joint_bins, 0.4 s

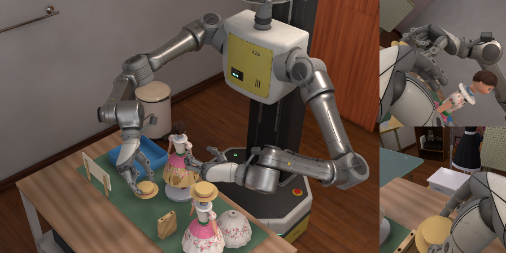R joints 81 21 -54 49 -102 50 -140, 788 142 179, -10 56 -82, 98 18 0, 28, tips 13 19 134, 17 78 135, 7 49 68, -12 47 60. L joints 25 54 -8 111 121 -47 40, 595 192 224, -29 -96 -7, -96 29 0, 58, tips 13 -14 134, 26 -88 135, 6 -89 135, -11 -43 71. Torso joints 521. Base. Camera 1463 1016 1239, -56 -56 -61, -70 71 -1

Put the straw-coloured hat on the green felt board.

104 117 123 117 123 103 113 32 128 127 129 128 128 128 128 128 128 128 128 128 136 121 109 132 113 143 136 144 128 128 128 128 128 128 128 128 128 128 128 128 128 128 128 128
